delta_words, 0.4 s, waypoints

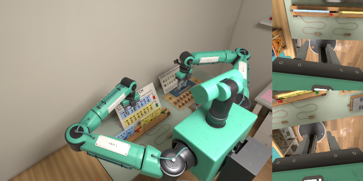R 270 824 959, -4 100 -4, 77 6 63, 48. L -73 849 768, 0 100 0, 86 0 52, 47. Base. Camera 1279, -3 66 75, 100 5 0

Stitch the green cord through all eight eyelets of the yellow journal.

R right 3 down 65 away 19 tipnear 7 tipleft 9 close 30 L right 97 down 111 away 39 cw 28 close 25 B500500500
